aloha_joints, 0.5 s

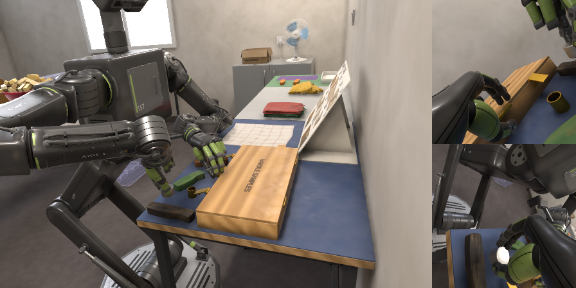R joints 79 81 -91 129 125 -72 -105, 251 -222 74, 12 25 -96, -74 67 8, 26, tips 15 26 124, 24 65 125, 7 69 125, -10 43 56, -22 42 51. L joints 33 26 -84 134 -28 -67 61, 333 -76 51, 51 -36 -78, -61 50 -62, 34, tips 15 -23 124, 24 -71 125, 6 -72 126, -10 -40 66, -21 -39 59. Torso joints 335. Base. Camera 634 -781 446, -35 86 -37, 93 35 -9
[0.573, 0.458, -1.475, 2.345, -0.491, -1.167, 1.072, 0.35, 0.015, -0.023, 0.124, 0.024, -0.071, 0.125, 0.006, -0.072, 0.126, -0.010, -0.040, 0.066, -0.021, -0.039, 0.059, 1.386, 1.420, -1.583, 2.250, 2.189, -1.260, -1.829, 0.27, 0.015, 0.026, 0.124, 0.024, 0.065, 0.125, 0.007, 0.069, 0.125, -0.010, 0.043, 0.056, -0.022, 0.042, 0.051, 0.335, 0.000, 0.000, 0.000]

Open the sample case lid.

[0.573, 0.458, -1.475, 2.345, -0.491, -1.167, 1.072, 0.35, 0.015, -0.023, 0.124, 0.024, -0.071, 0.126, 0.006, -0.071, 0.125, -0.010, -0.041, 0.065, -0.021, -0.039, 0.059, 1.386, 1.414, -1.582, 2.250, 2.189, -1.258, -1.822, 0.11, 0.015, 0.037, 0.122, 0.023, 0.061, 0.124, 0.007, 0.063, 0.123, -0.010, 0.043, 0.056, -0.021, 0.041, 0.051, 0.335, 0.000, 0.000, 0.000]
